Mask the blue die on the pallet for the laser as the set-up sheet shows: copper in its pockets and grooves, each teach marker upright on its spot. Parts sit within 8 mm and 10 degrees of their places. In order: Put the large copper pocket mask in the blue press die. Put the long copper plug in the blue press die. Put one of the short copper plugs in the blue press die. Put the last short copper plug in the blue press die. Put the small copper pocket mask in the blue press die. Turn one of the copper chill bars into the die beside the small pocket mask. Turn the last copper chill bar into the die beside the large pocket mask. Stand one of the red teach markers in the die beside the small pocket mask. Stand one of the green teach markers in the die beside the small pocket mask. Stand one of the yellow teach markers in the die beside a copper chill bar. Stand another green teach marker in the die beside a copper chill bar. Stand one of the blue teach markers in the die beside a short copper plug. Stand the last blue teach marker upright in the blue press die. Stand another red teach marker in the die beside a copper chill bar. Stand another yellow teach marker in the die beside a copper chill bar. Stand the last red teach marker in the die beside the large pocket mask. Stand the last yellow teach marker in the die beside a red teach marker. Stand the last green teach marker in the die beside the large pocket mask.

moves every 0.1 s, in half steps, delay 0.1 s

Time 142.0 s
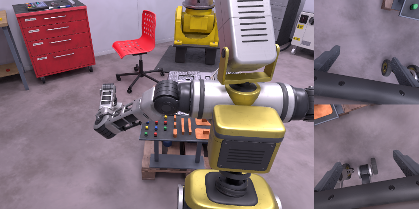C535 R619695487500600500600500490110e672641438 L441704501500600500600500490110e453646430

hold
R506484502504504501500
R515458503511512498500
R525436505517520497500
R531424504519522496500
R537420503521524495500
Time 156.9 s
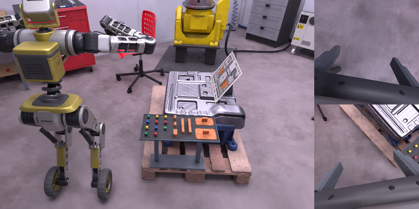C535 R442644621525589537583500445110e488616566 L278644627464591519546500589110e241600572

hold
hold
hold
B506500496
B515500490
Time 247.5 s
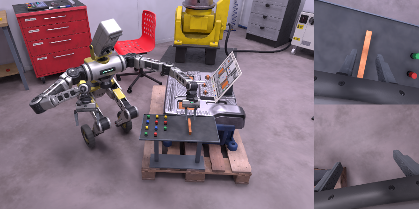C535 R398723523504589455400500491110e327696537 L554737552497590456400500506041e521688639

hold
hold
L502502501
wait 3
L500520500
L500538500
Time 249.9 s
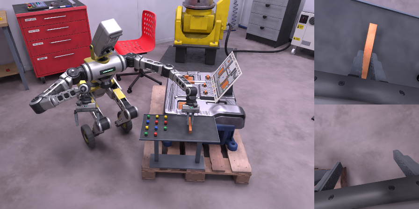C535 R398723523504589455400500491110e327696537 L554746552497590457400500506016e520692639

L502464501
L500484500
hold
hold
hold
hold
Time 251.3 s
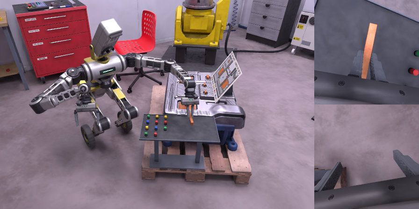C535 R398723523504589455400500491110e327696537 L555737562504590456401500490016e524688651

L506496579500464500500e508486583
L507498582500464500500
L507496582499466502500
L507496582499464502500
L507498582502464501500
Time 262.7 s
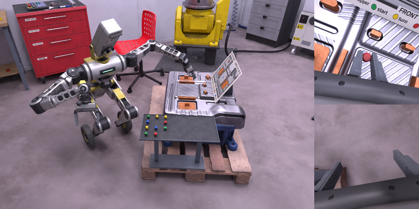C535 R398723523504589455400500491110e328697537 L583739706555583505509500400018e488679732

L519500607500482500500
L516500608500484500500e495514504
L514500607500484500500e500512500
L511500607500482500500e507510497
L509498608501482498500
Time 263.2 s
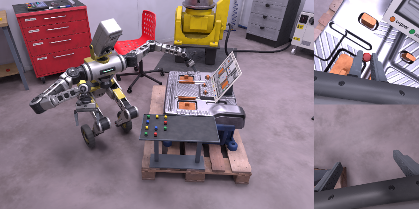C535 R398724523504589455400500491110e327696537 L587740736553583514525500403018e486681733

L505502605501482498500
L503510602501484498500
L503528577500488500500
L502552543502492501500
L501564516
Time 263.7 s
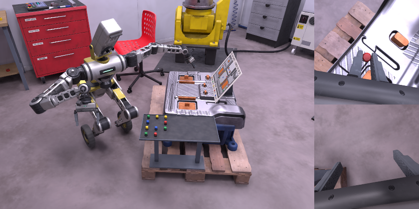C535 R398723523504589455400500491110e327696537 L588744761551583521539500408018e491685730

L499558504
L498544499
L498532499
L500520500
hold
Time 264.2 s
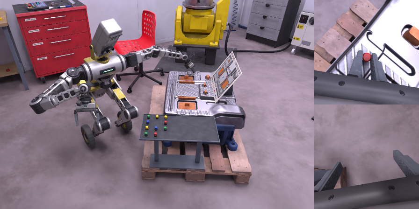C535 R398723523504589455400500491110e327696537 L588757762551583522539501408018e494691727

hold
L500502500500500500500
hold
hold
hold
L500502500500500500516
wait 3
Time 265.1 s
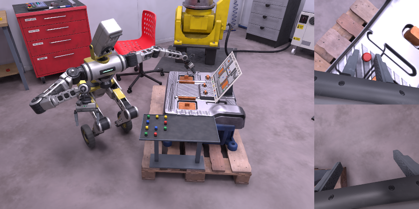C535 R398723523504589455400500491110e328697537 L588757763551583523539501408034e495692727

L501498498
L501480498
L499456497499500502509
L497434491499502502500
L495422479500504500500
L487440448499510502500
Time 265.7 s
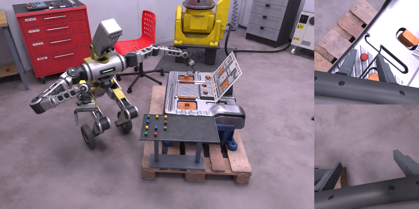C535 R398723523504589455400500491110e328696537 L588749761551583522539500408043e493687729

L480474413498516503500
L475494398498518503500
L473500394498518503500
L471502393498518503500
L471502393498518503500
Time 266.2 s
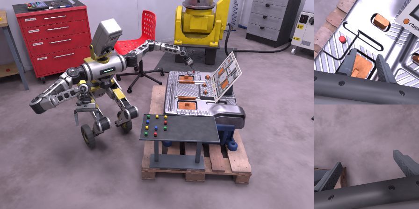C535 R398723523504589455400500491110e328696537 L583740739551585514526500403043e483680734

L469502396498518506500
L468502395498520506500e500498500
L468502395499520504500
L466500397498518503500
L466500397499518504500
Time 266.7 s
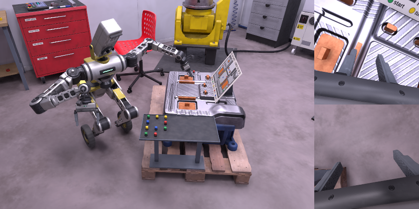C535 R398723523504589455400500491110e328697537 L574740710550587505508501400043e482677735

L465500399499518504500
L464500397499518504500e521506490
L463500399499518504500e525508488
L461500398499518504500e535508481
L460500400499518504500
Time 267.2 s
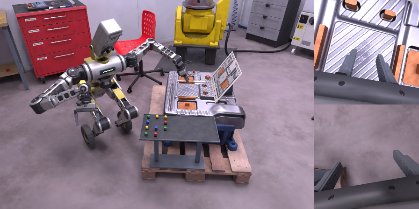C535 R398723523504589455400500491110e328697537 L564740681547588496491500400043e487677732

L460500400499518504500
L459502401501518506500
L457500400499518504500
L456500402501518503500
L456500402501518503500
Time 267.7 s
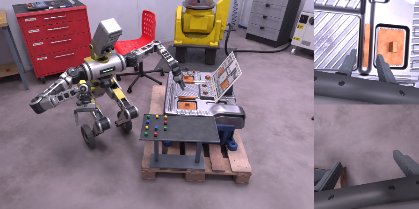C535 R398723523504589455400500491110e327696537 L553740654542590489474500403043e499679724

L455500403501516506500
L455498403502518504500
L452500404501518503500
L452500404501518503500
L451500406502518504500
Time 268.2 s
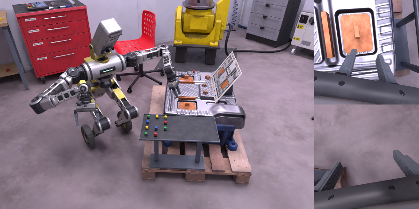C535 R398723523504589455400500491110e327696537 L541740629537591484460500408043e514682707

L451500406502518504500
L449500404502518504500e535512407
L448498406501518503500e527504404
L447498408501518503500
L447500408502518504500
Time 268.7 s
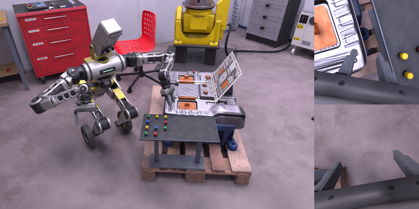C535 R398723523504589455400500491110e328697537 L526740600531593479443500418043e525686682

L445500407502518504500
L444500408502518504500
L443498410501518503500
L443498410501518503500
L443498410502520501500e475496405
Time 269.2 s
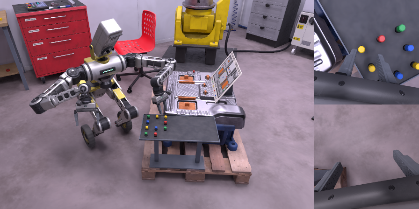C535 R398723523504589455400500491110e328697537 L510739574524594477430500428043e525689654

L442500412503520502500
L441498413502518504500
L439500412501518503500
L439498412502520501500
L443498417502518501500
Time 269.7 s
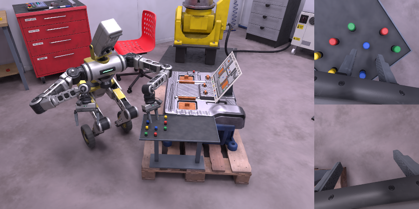C535 R398723523504589455400500491110e328697537 L494739549517596476418500442043e515689628

L449498426501516503500
L467500453502512501500e464490461
L488500482500504500500e486494485
hold
hold
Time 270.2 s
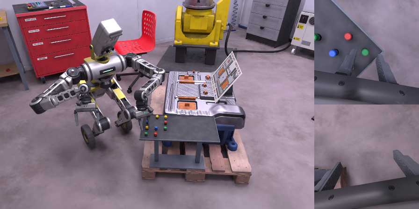C535 R398723523504589455400500491110e328696537 L483739534513596476412500453043e504688614

hold
hold
L502520501
L500540500
L500546500
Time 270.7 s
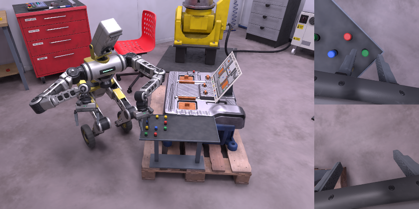C535 R398723523504589455400500491110e327696537 L483742534513596476412500452043e504689614

L500540500
L502534501
L500526500
L497516501
hold
